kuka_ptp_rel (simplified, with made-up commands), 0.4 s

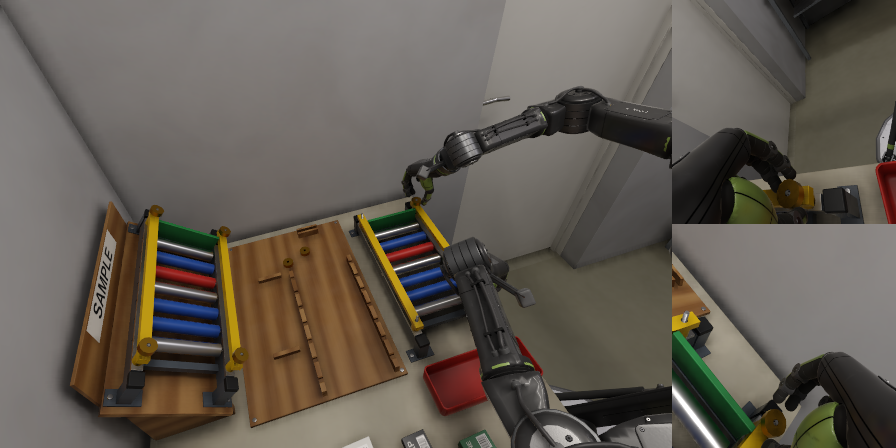R joints 72 52 -81 93 42 -79 83, 575 -332 110, 1 0 -100, 80 -60 0, 35, tips 15 22 124, 24 72 125, 6 72 125, -10 40 66, -21 39 60. L joints 69 18 -81 90 99 -68 -55, 387 -60 93, 1 -1 -100, 49 87 0, 26, tips 18 -28 124, 24 -70 126, 5 -66 125, -10 -43 56, -22 -42 51. Torso joints 463. Base. Camera 504 471 782, 26 -67 -70, -95 -31 -6

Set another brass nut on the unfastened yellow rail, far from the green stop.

R: PTP_REL {A1 -0.02, A2 -0.08, A3 -0.01, A4 -0.26, A5 0.04, A6 0.14, A7 -0.12}
R: GRIP(35.5)
L: PTP_REL {A1 -0.02, A2 -0.13, A3 0.03, A4 -0.27, A5 0.04, A6 -0.08, A7 -0.13}
L: GRIP(34.5)
L: SET_thumb({thumb_x -2.0, thumb_y 1.7, thumb_z 0.0})
L: SET_index({index_x -0.3, index_y 1.0, index_z -0.5})
L: SET_middle({middle_x 1.1, middle_y -2.4, middle_z 0.0})
L: SET_ring({ring_x 0.2, ring_y 2.3, ring_z 8.6})
L: SET_little({little_x 0.0, little_y 2.7, little_z 4.8})
